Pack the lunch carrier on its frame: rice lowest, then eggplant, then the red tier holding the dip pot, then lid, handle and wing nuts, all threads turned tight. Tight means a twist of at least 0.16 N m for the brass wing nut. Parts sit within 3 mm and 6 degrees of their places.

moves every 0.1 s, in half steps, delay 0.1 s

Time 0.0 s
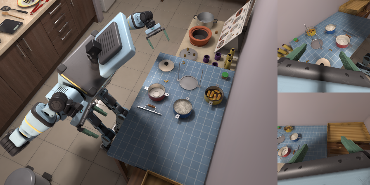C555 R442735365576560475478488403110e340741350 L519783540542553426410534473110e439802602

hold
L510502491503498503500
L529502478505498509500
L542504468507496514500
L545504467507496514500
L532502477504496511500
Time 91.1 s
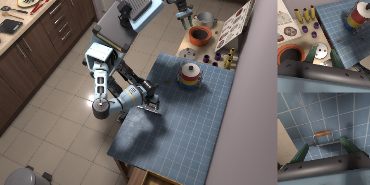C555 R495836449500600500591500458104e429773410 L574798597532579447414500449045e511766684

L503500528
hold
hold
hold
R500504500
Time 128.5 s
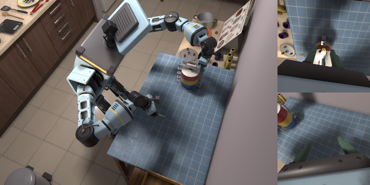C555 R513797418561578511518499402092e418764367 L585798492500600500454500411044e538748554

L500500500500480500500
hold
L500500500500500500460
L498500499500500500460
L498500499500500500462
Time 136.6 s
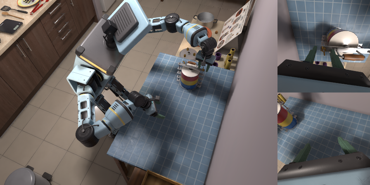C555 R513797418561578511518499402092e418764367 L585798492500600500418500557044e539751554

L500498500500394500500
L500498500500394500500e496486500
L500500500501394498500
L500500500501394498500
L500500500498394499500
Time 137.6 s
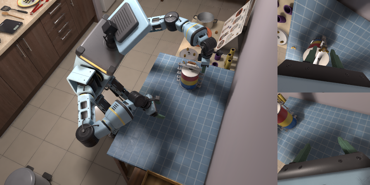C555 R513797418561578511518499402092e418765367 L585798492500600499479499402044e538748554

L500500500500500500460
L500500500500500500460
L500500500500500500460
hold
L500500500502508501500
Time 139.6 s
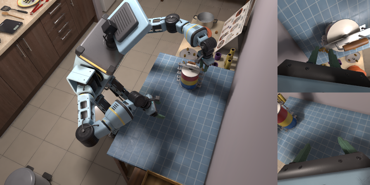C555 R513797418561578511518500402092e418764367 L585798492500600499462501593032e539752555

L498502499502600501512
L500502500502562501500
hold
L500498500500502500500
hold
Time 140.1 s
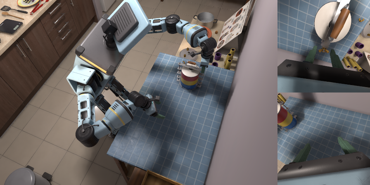C555 R513797418561578511518500402092e418764367 L585799492500600500529500596044e539753554

hold
hold
L500500500500454500500
L500500500500410500500e500492500
L500500500500394500500
L500498500500394500500
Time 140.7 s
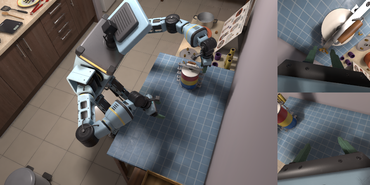C555 R513797418561578511518500402092e418764367 L585799492500600500485500599044e539753554

L500500500500394500500
L499500502500394500500
Re501500498 L500500500500394500500e498490504
L500500500501394498500
L500498500501394498500
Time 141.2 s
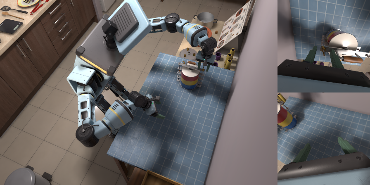C555 R513798418561578511518499402092e418764367 L585799493499600500408500539044e539751554

L500498500498394499500
L500500500498394499500
L500500500500394500500
L500500500500394500500
L502500501501394498500
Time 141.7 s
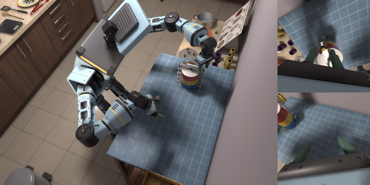C555 R513797418561578511518499402092e418764367 L584798492500600499419499442044e539750554

L502498501501394498500e497486497
L500498500500402500500
L498500499500440500500
L500502500500480500500
L500500500
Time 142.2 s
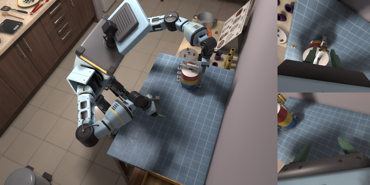C555 R513797418561578511518500402092e418764367 L585798493500600500483500402044e538748554

L500500500500500500460
L500500500500500500460
L500500500500500500461
hold
L499500502500508500500
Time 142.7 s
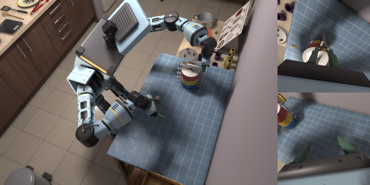C555 R513797418561578511518500402092e418764367 L585798492500600500483500401032e538748554

L499500502500546500500
L500500500500586500500
L500500500500604500500
L500500500500606500500
L500500500502606501500
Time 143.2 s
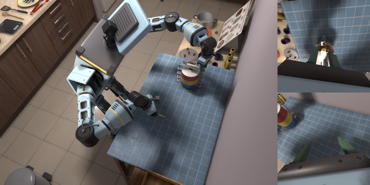C555 R513797418561578511518499402092e418764367 L585798492500600499427500432032e538749554

L499500502502606501500
L500500500499606502500
L500500500499606502500
L500500500500606500500
L500500500502606501500e498500499
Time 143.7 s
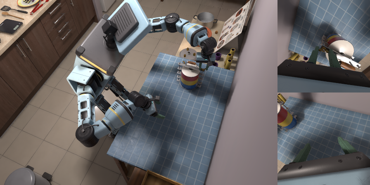C555 R513797418561578511518499402092e418764367 L585798492500600499401500516032e539751554

L500500500502606501500
L500500500501606503500
L499500502501608503500
L499500502502606501500
L499500502502606501500
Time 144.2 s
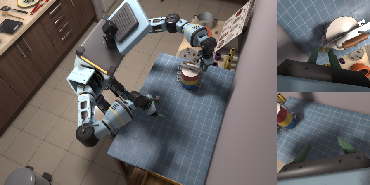C555 R513797418561578511518500402092e418764367 L585798493500600499472501596032e539752555

L500500500502600501512
L500500500502560501500
L498500499502520501500
hold
L500500500500500500500
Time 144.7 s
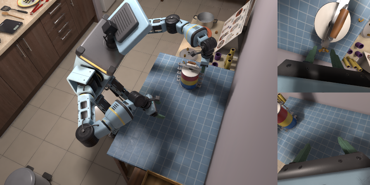C555 R513797418561578511518499402092e418764367 L585798493500600500529500596044e539753554

hold
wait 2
L500500500500458500500
L500500500500416500500e500492500
L500500500500402500500
L500500500501402498500
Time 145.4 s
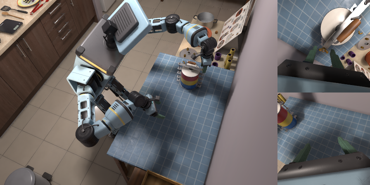C555 R513797418561578511518499402092e418764367 L585798493500600500488500599044e539753554

L500502500500402500500
L500500500498402499500
L500502500500402500500
Re502500501 L500500500500402500500e498490499
L500500500500402500500
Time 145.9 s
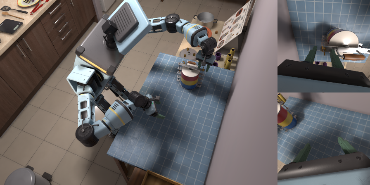C555 R513797418561578511518500402092e418764367 L585798493500600499418500557044e539752554

L500500500501402498500
L500500500501402498500
L500500500498402499500
L500500500498402499500
L500500500500402500500
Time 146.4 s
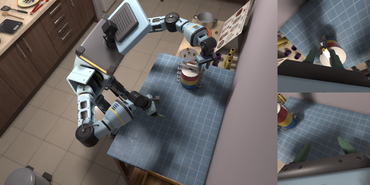C555 R513797418561578511518499402092e418764367 L585798493500600499409500458044e539750554

L500500500500402500500e496488498
L500500500500402500500
L500500500500402500500
L500500500500410500500
L500500500500444500500
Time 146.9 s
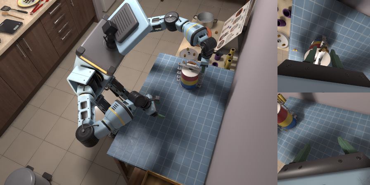C555 R513797418561578511518499402092e418764367 L585799493500600499479499402044e538748554

hold
hold
L500500500500500500460
L500500500500500500460
L500500500500500500461
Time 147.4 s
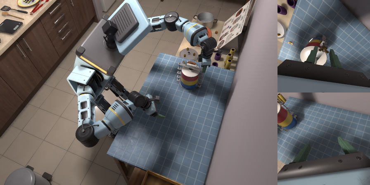C555 R513797418561578511518499402092e418764367 L585798492500600499496499400034e538748554

hold
L500500500500508500500
L500500500500542500500
L500500500500580500500
L500500500500596500500
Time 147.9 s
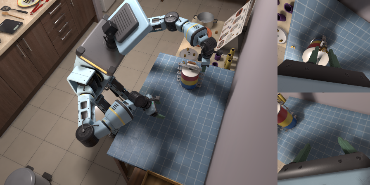C555 R513797418561578511518500402092e418764367 L585798492500600499474499404032e538748554

L500500500500598500500
L500500500500600500500
L500500500500600500500
L500500500500600500500
L500500500502598501500e498500499
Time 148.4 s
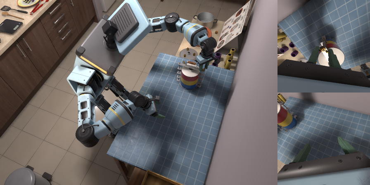C555 R513797418561578511518499402092e418764367 L585799493500600499406500465032e539751554

L500500500502600501500
L500500500500600500500
L500500500499600502500
L500500500499598502500
L498500499500600500500
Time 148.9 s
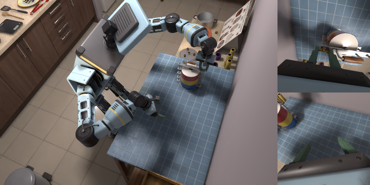C555 R513797418561578511518500402092e418764367 L585799493500600499417500556032e539752554

L498500499502594501500
L500500500502558501500
hold
hold
hold
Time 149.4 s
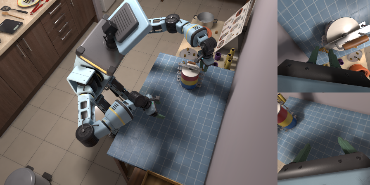C555 R513797418561578511518499402092e418764367 L585799493500600499458501591032e539753554

L498500499500510500500
L498500499500520500500
L498500499502522501500
L500500500502522501500
L500500500500524500500
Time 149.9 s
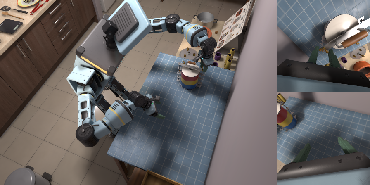C555 R513797418561578511518499402092e418764367 L585799492500600499471501596032e539753554

L499500502500524500500
L499500502502524501500
L497500501502522501500
hold
L499500502502506501500
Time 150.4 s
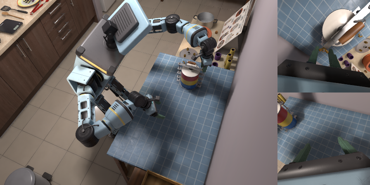C555 R513797418561578511518500402092e418764367 L585799492500600499490501599032e539753555

hold
hold
L499500502500500500512
hold
hold
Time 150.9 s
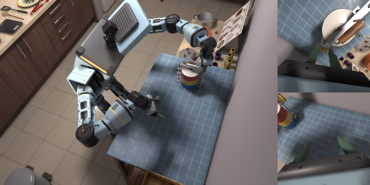C555 R513797418561578511518500402092e418764367 L585799493500600499491501600042e539753555

hold
hold
hold
hold
L500492500
L500480500
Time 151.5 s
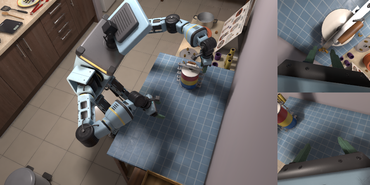C555 R513797418561578511518499402092e418764367 L585799493500600499492501600044e539753555

L504464506503500499500
L511452520504500495512
L522448545508498486500e493464525
L530452570511498479500e494464550
L534460591514500473500e493468571
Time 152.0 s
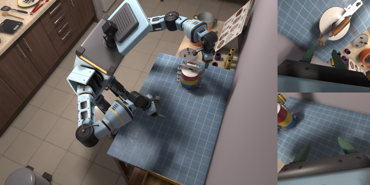C555 R513797418561578511518500402092e418764367 L587788498505600503491498600056e538747556

L534472607515500471500
L525488613514504469500
L511504614513508471500
L494526604509510474500
L479548593506512476500
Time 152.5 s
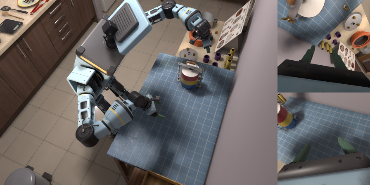C555 R513797418561578511518500402092e418764367 L595783526533593514492488599056e535743583

L464564576504514482500
L452576560499514487500
L445586546496516489500
L438590536493516490500
L434590526492514492500
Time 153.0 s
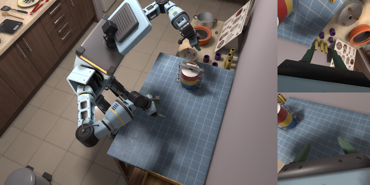C555 R513797418561578511518500402092e418764367 L586799545550586511501487599056e525755611

L432590516489514495500
L429588508488514497500
L430584504488514497500
L447574501488510497500e471520527
L466562498492506499500
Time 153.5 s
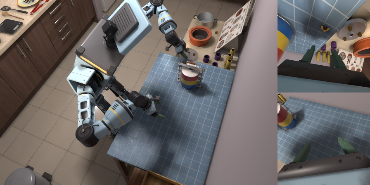C555 R513797418561578511518500402092e418764367 L568823551556583496514495599056e513767627

L486542498496504500500
L498526499
L502510501500500500500
L500502500
hold
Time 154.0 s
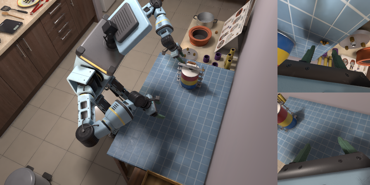C555 R513797418561578511518500402092e418764367 L562836551556582489518500598056e511769628

hold
L500504500
L503508499
L505516498
L507522499
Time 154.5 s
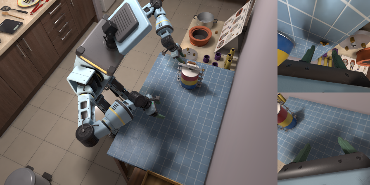C555 R513797418561578511518499402092e418764367 L562837551556582489518500598056e512769628

L507522499
L505522498
L505520498
L507516499
L504512500
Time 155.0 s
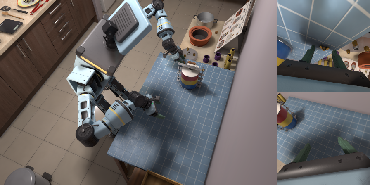C555 R513797418561578511518499402092e418764367 L564843550556582489518500598056e514770626

L503506499
L500502500
hold
L500500500
L500500500500500500460
L500500500500500500460
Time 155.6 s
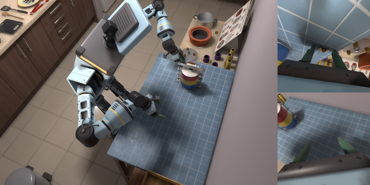C555 R513797418561578511518499402092e418764367 L564845550556582489518500598056e515771625

L500500500500500500460
L500500500500500500466
hold
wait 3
L500492500
L501484498
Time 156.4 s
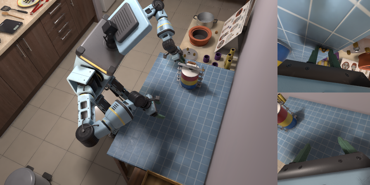C555 R513797418561578511518499402092e418764367 L564845550556582489518500598032e515771625

L500472496497496503500
L494460493490490507500
L491454485484482512500
L490450478477474518500
L488450473472468525500
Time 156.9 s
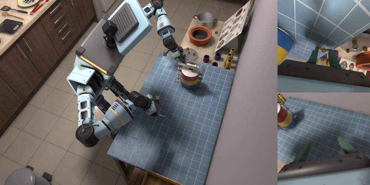C555 R513797418561578511518499402092e418764367 L563836548553584488510508599032e513769626

L487450470471464527500
L486448468468464528500e507480494
L486448468468464528500e503480497
L486448468469464526500e503486497
L486450468469464526500e501490498
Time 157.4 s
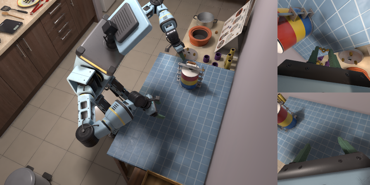C555 R513797418561578511518500402092e418764367 L559821540536590477473534590032e514764625

L488448468466464527500e500492500
L488446467467464525500e498492499
L488446467469464526500e500492500
L488446467468464528500e499488497
L488446467467466525500
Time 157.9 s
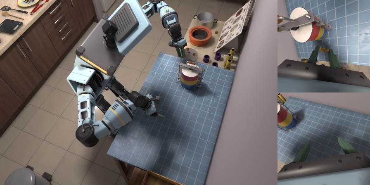C555 R513797418561578511518500402092e418764367 L555807531524588460435545561032e515762625

L488446467467464525500
L488446467468464528500
L490446467468464528500
L492446468469464526500
L490450467467464525500
